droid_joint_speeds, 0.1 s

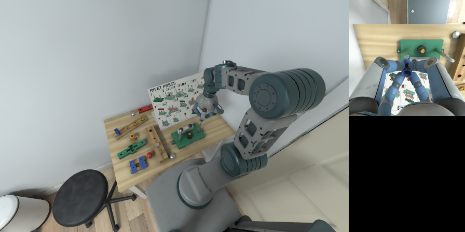R joints 94 -80 0 124 0 55 -57, 340 -232 212, 2 0 -100, 72 69 1, 19, tips 0 -19 157, 19 0 157, 0 19 158, -20 0 157. Torso joints 589. Base. Head -28 52. Camera 6 128 794, 54 -29 -79, -47 -88 0

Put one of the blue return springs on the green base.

[0.01, 0.00, 0.02, 0.03, 0.00, -0.05, -0.01, 0.97, 0.000, 0.000, 0.000, 0.000, 0.000, 0.000, 0.000, 0.000, 0.000, 0.000, 0.000, 0.000, 0.000, 0.000, 0.000, 0.00, 0.00, 0.00]
